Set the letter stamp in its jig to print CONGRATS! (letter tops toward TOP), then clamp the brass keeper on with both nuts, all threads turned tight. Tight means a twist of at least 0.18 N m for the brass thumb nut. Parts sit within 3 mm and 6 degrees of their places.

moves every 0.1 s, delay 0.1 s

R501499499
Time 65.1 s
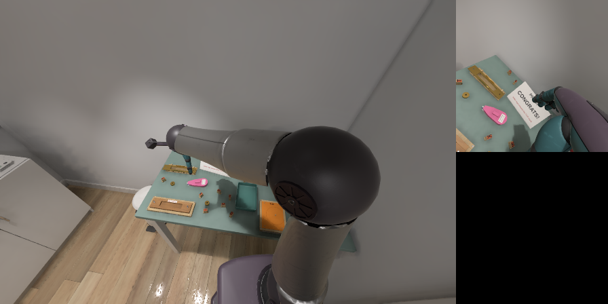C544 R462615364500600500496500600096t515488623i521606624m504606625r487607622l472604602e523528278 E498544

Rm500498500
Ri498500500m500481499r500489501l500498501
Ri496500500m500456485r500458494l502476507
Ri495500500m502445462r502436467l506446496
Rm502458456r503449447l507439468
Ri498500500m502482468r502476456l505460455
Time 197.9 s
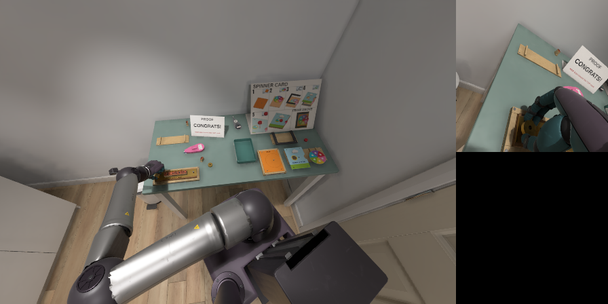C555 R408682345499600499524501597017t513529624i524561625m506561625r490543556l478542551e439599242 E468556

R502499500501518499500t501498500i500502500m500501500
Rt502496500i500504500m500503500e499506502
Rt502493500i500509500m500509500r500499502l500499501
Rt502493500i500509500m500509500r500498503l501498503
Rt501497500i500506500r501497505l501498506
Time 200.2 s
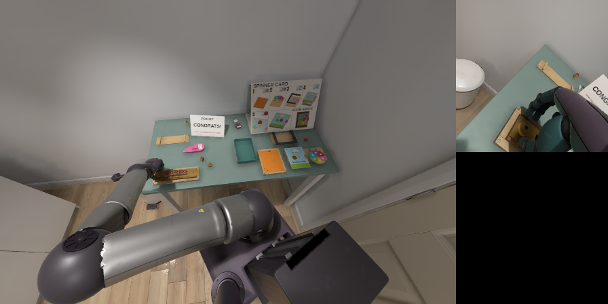C555 R408678344500600499473501596034t515522625i524571625m506571625r490541566l478539560e443569256 E468556

R501497500500474500500
R500497499500474501500e537465593
R499497499500473501500
R500497499500469501500
R500498499500465501500
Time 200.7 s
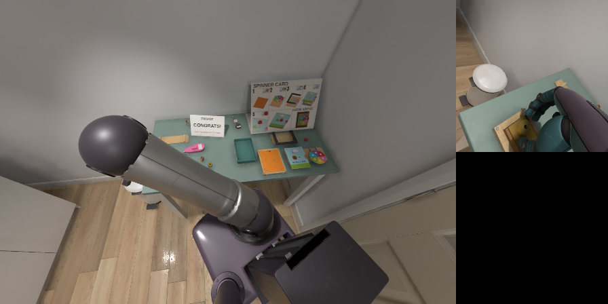C555 R408678344501600500437500578034t515522625i524571625m506571625r490541566l478539560e456547296 E468556

R501499499499462501500
R501500499499460501500
R502500499499457501500
R502501499499455500500
R502501500499450500500
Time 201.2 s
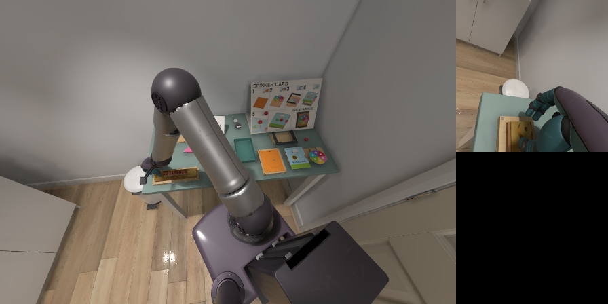C556 R408677343500600501403500526034t515522625i524571625m506571625r490541566l478539560e481550336 E468556

R502500500499442500500e578576587
R503499502499435500500
R503498503499430501500
R503500503498428500500
R503502501498427500500
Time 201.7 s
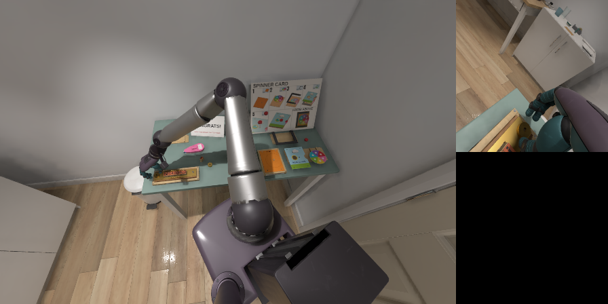C556 R407677344499600502419501441034t515522625i524571625m506571625r490541566l478539560e504584363 E468556

R503502498498426499500
R503502497499426498500
R502503496499426498500
R502505497500426497500
R502508497500426497500
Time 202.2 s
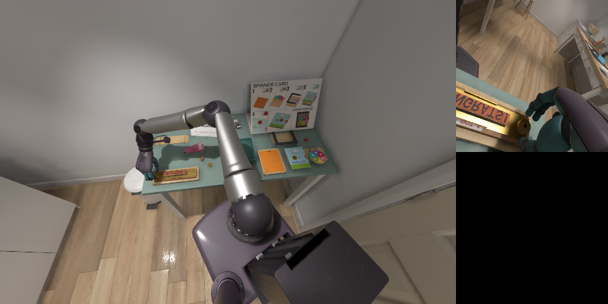C556 R408677345497600501514501401034t515522625i524571625m506571625r490541566l478539560e482599360 E468556

R502511497501426497500e440510468
R502511497501435497500t500505500i500496500m500495500e456508473
R503508497500457497500e472506482
Rt500505500i500496500m500495500
R503502498500494498500t500505500i500496500m500495500
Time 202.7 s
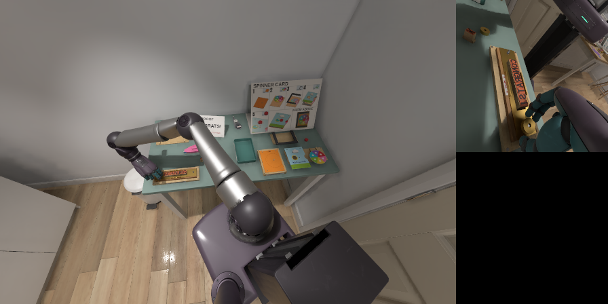C556 R408680344498600500585501447027t515526625i524568625m506568625r490541566l478539560e466601352 E468556

Rt500505500i500496500m500495500
Ri500495500m500500499
R502500499t500499500i500495500m500501500
Rt500507498i499498499m500496499l500500499
Rt501514496i499495498m500492498r500500497l501500498
Rt501513496i499497498m500494498l501501497
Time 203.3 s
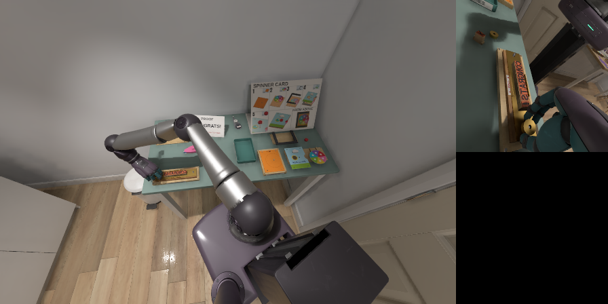C556 R408681344500600499587500452019t515529625i524563625m506564625r490541565l478539559e465601351 E468556

Rt501513496i499496499m500495498r500500497
Rt502515496i499495499m499494498r500500497l501501497
Rt502516495i499494498m499493497r500500497
Rl500500498
Rt502518494i499493498m500492497r500500497l500500498
Rt502519494l500500498
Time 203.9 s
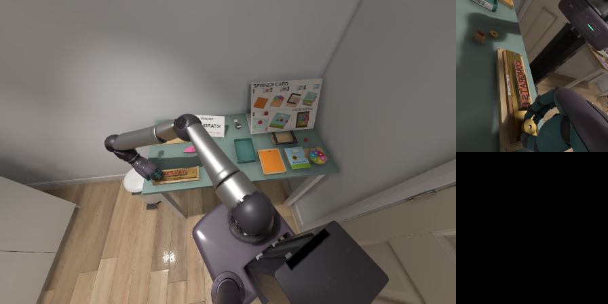C556 R408681344500600499588500452018t515530624i524563625m506563625r490540560l479540555e465601351 E468556

Rt502521494i499492498m500491497r500501497l500501498
Rt502521493i499491497l500501498
R502499500500509501500
R502500500501531501500m500491496r500501499l500501499
R502500499500554500500l500501499
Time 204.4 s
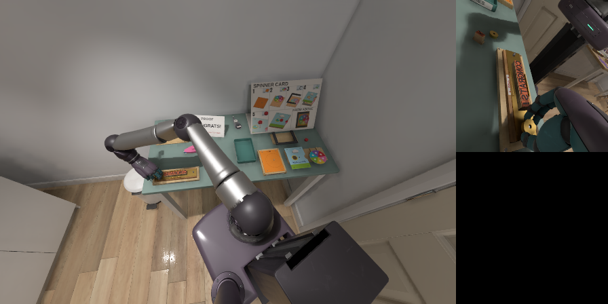C556 R408681344500600500585500447017t515531624i524563625m506563625r490541557l478541552e467601352 E468556

R502500499500568500500
R502500499499573500500r499501499e555499529
R502500499499574500500
R502500499499574501500
R501500499499574501500e565479517
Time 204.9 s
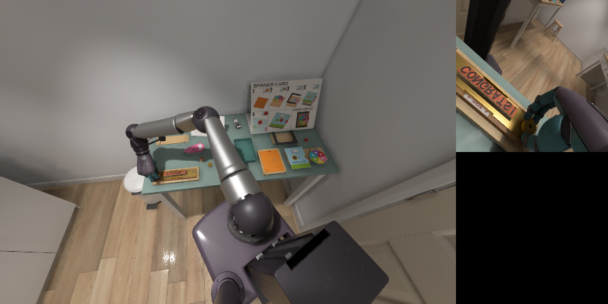C556 R408681344500600501503501400017t514531624i524563625m506563625r490543556l478542551e488598363 E468556

R501500499499574501500
R501500499499574501500t504521492
R501500498499573501500
R501501497500571501500
R501501497500568501500
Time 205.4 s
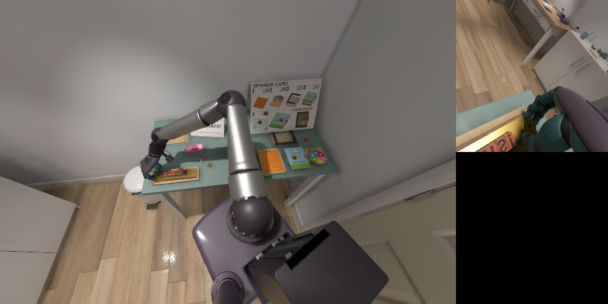C556 R408681344501600500419501442017t515531624i524563625m506563625r490543556l478542551e503584363 E468556

R501501498500561501500
R501500499500555501500
R501500500501551500500
R501500500501548500500e429473411
R501500500501546499500
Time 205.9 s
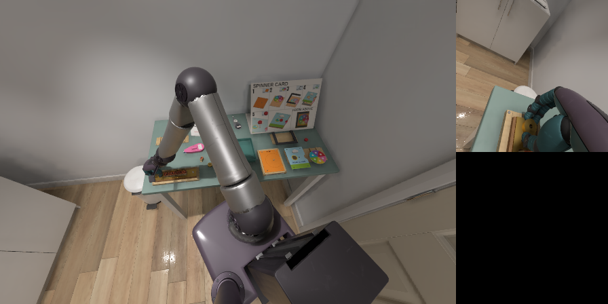C556 R408682343500600498404500527017t514531624i524563624m506563625r490543556l478542551e477552335 E468556

R501500500501544499500
R501500500501539499500
R501500500501532500500
R501500500501527500500
R502501500501524499500
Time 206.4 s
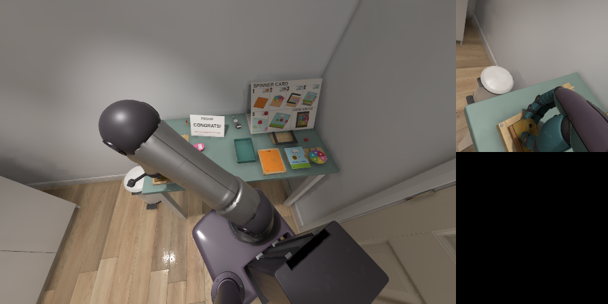C555 R408681344499600499440501580017t516531624i524563625m506563625r490543556l478542551e453550295 E468556

R502502500501524499500
R501501500501523499500
R499500500501525500500
R499499499501528500500
R498498499501533500500
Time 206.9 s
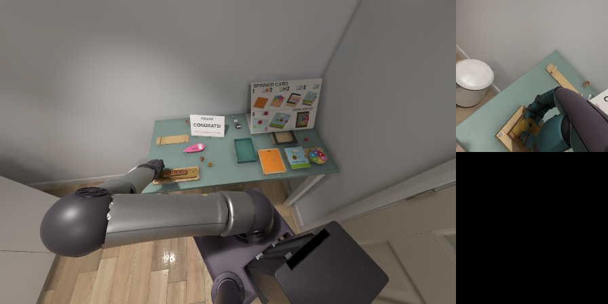C555 R408682344500600499472501596016t517531624i524564625m506562624r490543556l478542551e441575253 E468556

R499498500501536500500
R499499500500542499500
R499499500500552499500
R500499500500553499500t501512497i499494499m500495498
R501499501501538499500t500502500i500499500m500499500
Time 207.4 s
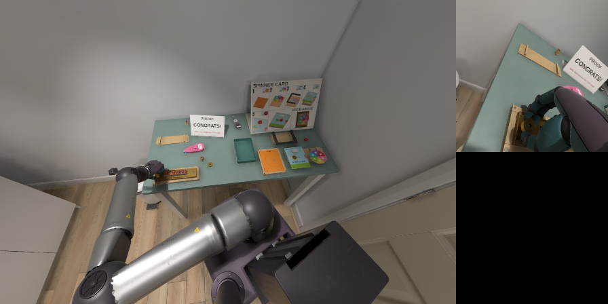C555 R408681344499600499532501595017t515531624i524564625m506563625r490543556l478542551e438605242 E468556

R501499501t501498500i500502500m500501500
Rt501497500i500504500m500504500
R501499500500501500500t501495500i500507500m500507500r500499501l500499501
Rt501494500m500507500r500497503
Rt500495500r500498506l501498505
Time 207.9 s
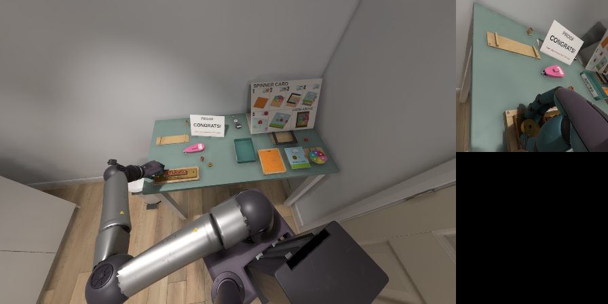C555 R408681344500600500554500584028t515526624i524569625m506568625r490542557l478541551e437608244 E468556

Rt500498500i499501500r500499504l501499503
Rr500500503l501499506
R501500499r500500502
Rl500499504
Rr500500502l500500502
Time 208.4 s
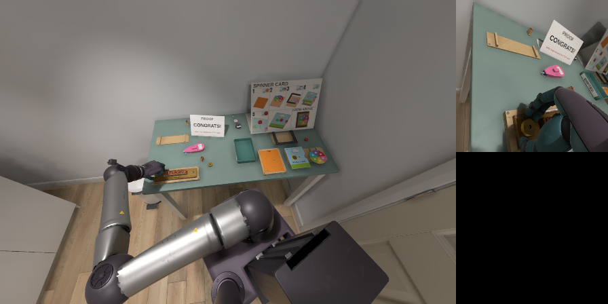C555 R408681344500600500554500584033t515522624i524571625m506571625r490540562l479539558e437608244 E468556

Rr500500502
Rr500500502
Rr500500502
hold
R501497500500492500500e503498494
R501493500500472500500
R501490499500454500500e512462482
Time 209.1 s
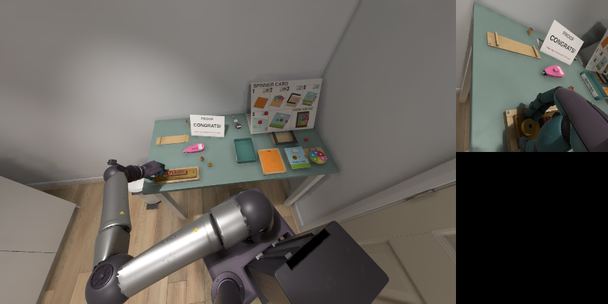C555 R408681344500600500550500586033t515522624i524571625m506571625r490540566l478539560e438606242 E468556

R502490499500448500500e511445491
R503492499501452500500e508433509
R503495500501456501500e507418534
R502496500501462501500e510409556
R503498500501469501500
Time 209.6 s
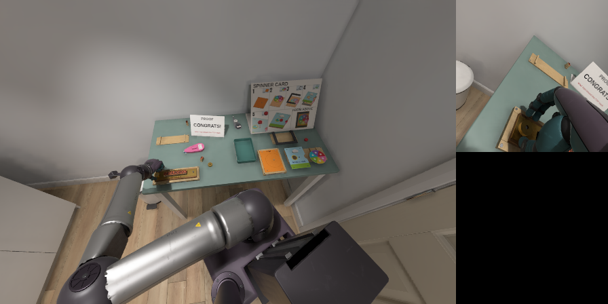C555 R408679344500600499482501598033t515522624i524571625m506571625r490540566l478539560e442577250 E468556

R503499500500476500500
R502499500500479499500
R501497500500479500500
R499496499501478501500
R499496499500478502500
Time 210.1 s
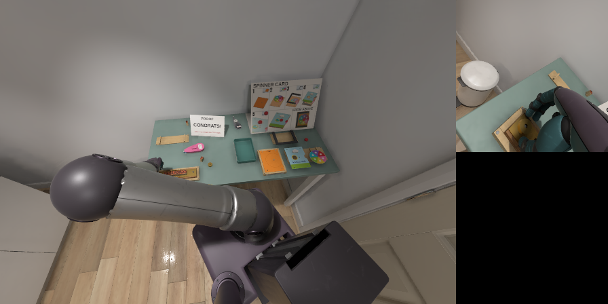C555 R409679344501600499449501586033t515522624i524571625m506571625r490540566l478539560e453549290 E468556

R499497498500475501500
R500499498499469500500
R501499499499464500500
R502500500499460501500
R502500499499457501500
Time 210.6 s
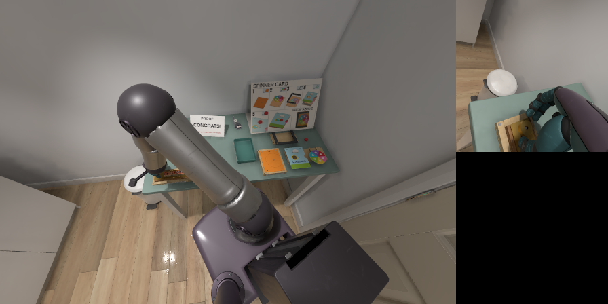C555 R408678344501600500418501557033t515522624i524571625m506571625r490540566l478539560e469546320 E468556

R502500499499453501500
R502500499499449501500
R502500500499442500500
R502499502499435501500e570585579
R502499503499430501500
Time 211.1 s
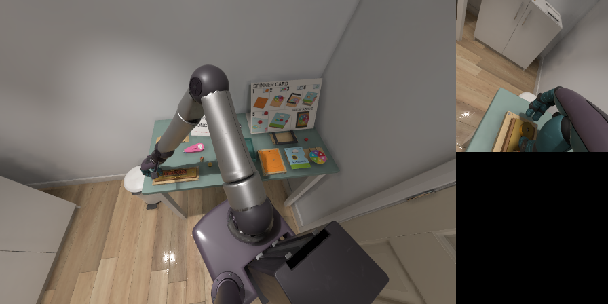C556 R408678343501600500400501495033t515522624i524571625m506571625r490540566l478539560e491558347 E468556

R503499503499427501500
R503501500499426500500
R503502499499426499500
R502502497499426498500
R502502497499426498500
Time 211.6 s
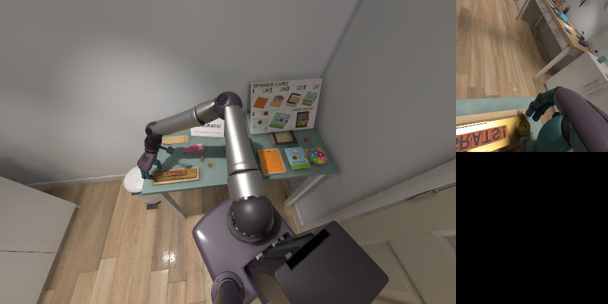C556 R408677344498600502465501406033t516522624i524571625m506571625r490540566l478539560e493593363 E468556

R502503496499426498500
R502506496499426498500
R502510496500426498500e441514470
R502511497501430497500t499504500i500496500m500496500e451510471
R502509497501450497500e466505478
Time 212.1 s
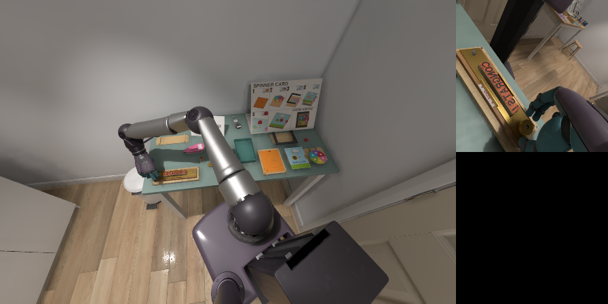C556 R408679344497600500558502419033t516522624i524571625m506571625r490540566l478539560e473599356 E468556

R502505497500473497500t500504500m500496500e481504487
R502502498500491498500t500504500i500496500m500496500e492502494
Rm500496500
Rt500503500i500496500m500496500
Rt500499500i500496500m500495500
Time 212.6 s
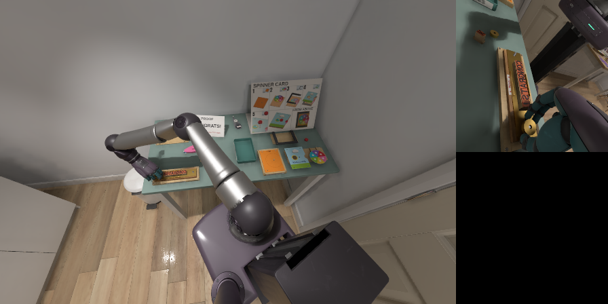C556 R408681344499600500587500451022t515528624i524565625m506565625r490540566l478539560e465600351 E468556

Ri500498500m500501500
Rt501508498m500497499r500500499l501500499
Rt501516496i499494498m500494497r500500497l501500497
Rt502519495i499492498m499492497
Ri499492497r500500497
Rt502518495i498491497m499491497r500500497l501500498
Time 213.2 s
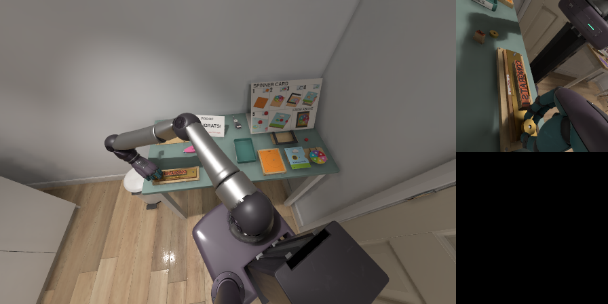C556 R408681344500600500587500451018t515530624i524563625m506563625r490540563l479539557e464600350 E468556

Rt502518494l501500498
Rt502519494i498491497r500500497l500500498
Rr500501497l500500498
Rt502520494i499490497l500500498
Rr500501498l500501498
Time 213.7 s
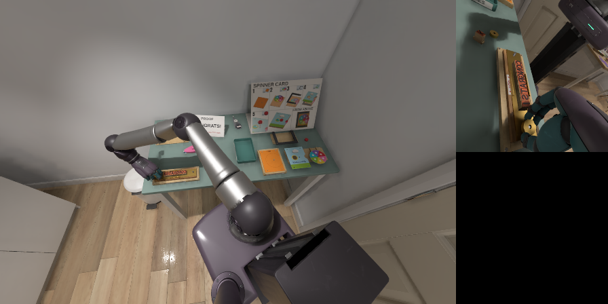C556 R408681344500600500587500451017t515530624i523563625m505562625r490540559l479540554e465600350 E468556

R502500499500504500500t502521493r500501498l500501498
R502500499500524500500
R502501499500547500500
R502500500500565500500m500491496r500501499l500501499
R502500500500572500500e554501530
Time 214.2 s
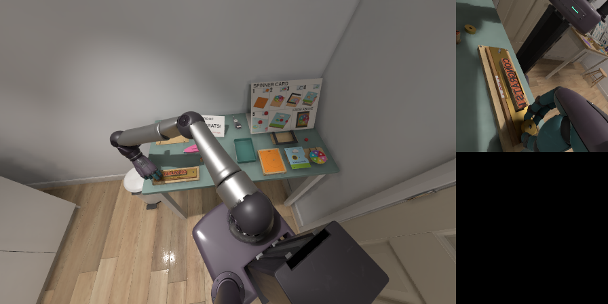C556 R408681344500600500559500420017t514530624i524562625m505562625r490541557l478541552e471600355 E468556

R502500500499574500500
R502500499499574501500r499501499
R502500499499574501500
R501500499500574501500
R501500499500574501500
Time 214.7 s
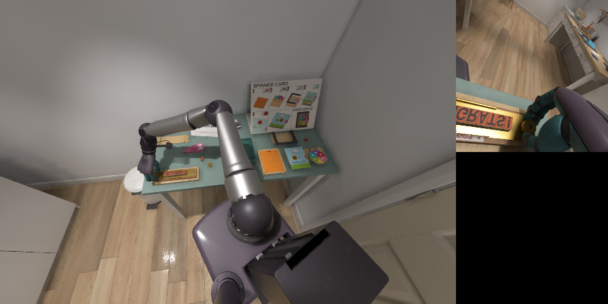C556 R408681344501600501456501410017t514530624i524562625m506562625r490543556l478542551e496593364 E468556

R501500499500573501500
R501501498500572501500
R501502498499571501500
R501501498500565501500t504521493
R502501499500559501500
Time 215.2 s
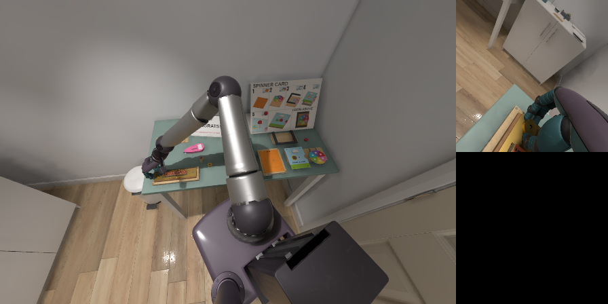C556 R407682343501600499400501493017t512530624i524562625m505562625r490543556l478542551e491563350 E468556

R501500500501553500500e423453413
R501500500501549500500
R501500500502547499500t506520494
R502500500502545499500
R501500500502539499500
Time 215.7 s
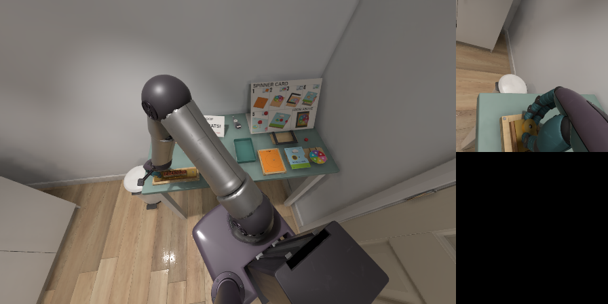C555 R408681344500600498421501562017t515530624i524562625m506562624r490543556l478542551e463549315 E468556

R501500500501530500500
R501500500501523500500
R502501500501519500500
R502501499501519499500
R502502499501518499500t502521493i498489496m500493497
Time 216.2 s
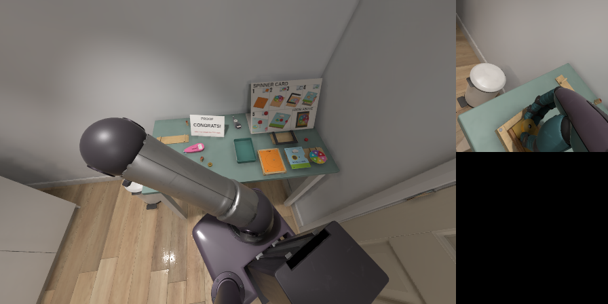C555 R408682344499600499450501587017t516530624i524563625m506561624r490543556l478542551e450552288 E468556

R502502499500518499500
R500501499500518500500
R499500499501522500500
R499499499501528500500
R500499499501533500500
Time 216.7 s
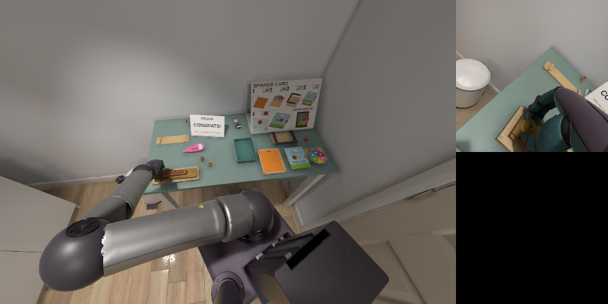C555 R408682344499600499479501598016t515530624i524563625m506561624r490543556l478542551e440580249 E468556

R500499500501536499500
R500500500501544499500e498572481
R500500500500554499500
R500500500500550499500t501510497i499494499m500496499
R501499500500533499500t501500500i500499500m500499500
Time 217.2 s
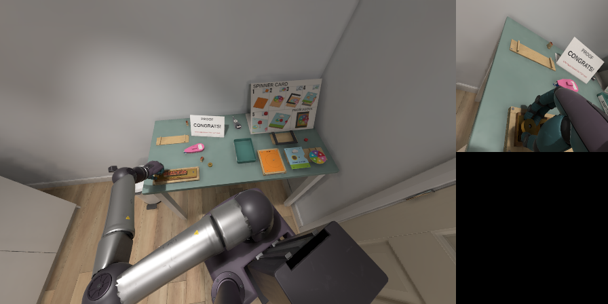C555 R408682344499600499544501590017t514530624i524563625m506562625r490543556l478542551e438609242 E468556

Rt501498500i500502500m500502500
Rt501496500i500505500m500504500
Rt501494500i500508500m500507500r500499502l500499501
Rt501494500m500507500r500498506l501497503
Rt500496500r500499504l501498505
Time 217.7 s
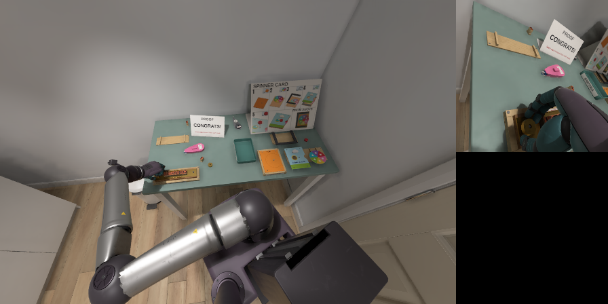C555 R408682344500600500554500584031t515524624i524570625m506569625r490541558l478540552e437610244 E468556

Rr500499503l501499503
Rr500499505l500500502
Rl500500502
Rr500500504
R501500500l501500502
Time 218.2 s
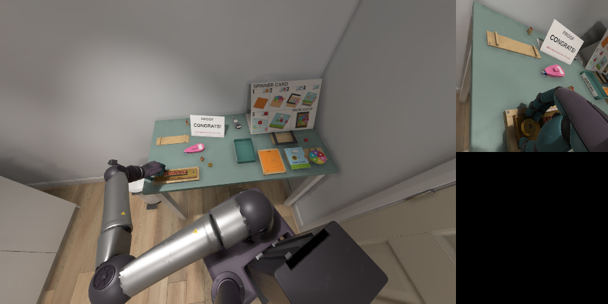C555 R408682344500600500554501584034t515522624i524571625m506571625r490540565l478539557e437610244 E468556

Rl501500502
Rr500500501
Rl500500502
hold
R501497499500489500500e504498491
R501492499500467501500
R501489499500451501500
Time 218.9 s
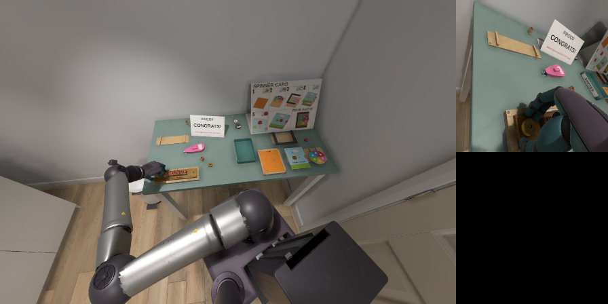C555 R408682344500600499552501585034t515522624i524571625m506571625r490540566l478539560e437610243 E468556

R502489499501449501500e510447491
R503493500502456500500e507440506
R502496500502460500500e505429526
R502496500501466500500e506421544
R502496500501474500500e507430549
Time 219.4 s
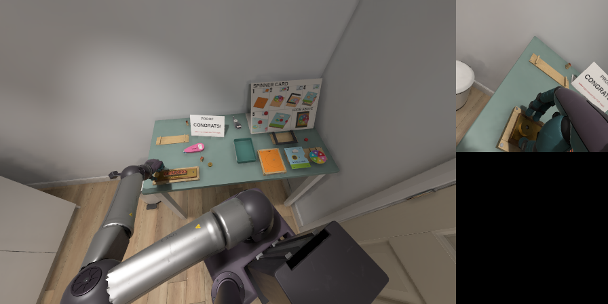C555 R408679344500600499488501599034t515522624i524571625m506571625r490540566l478539560e441587243 E468556

R502498500500482500500e509442551
R503501500500486500500
R504503500500488500500
R503499500500488500500
R500495500500487500500
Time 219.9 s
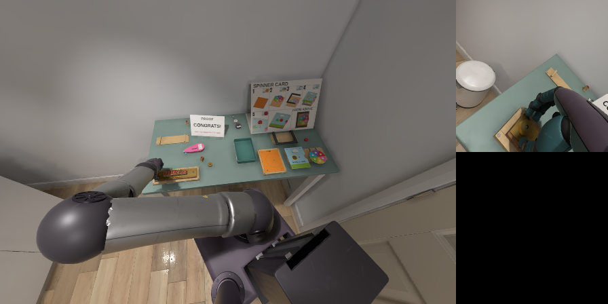C555 R409679344500600499458501591034t515522624i524571625m506571625r490540566l478539560e448555277 E468556

R498495499500486501500
R499497499500487501500
R500499499500487501500
R500499500500488501500
R501499499500487500500
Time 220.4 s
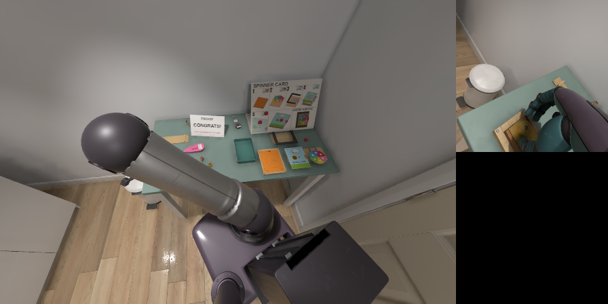C555 R408678344500600500443500582034t515522624i524571625m506571625r490540566l478539560e456548295 E468556

R501499500500480500500
R502500499499470500500
R502500500499462501500
R502499500499458501500
R501499499499454501500
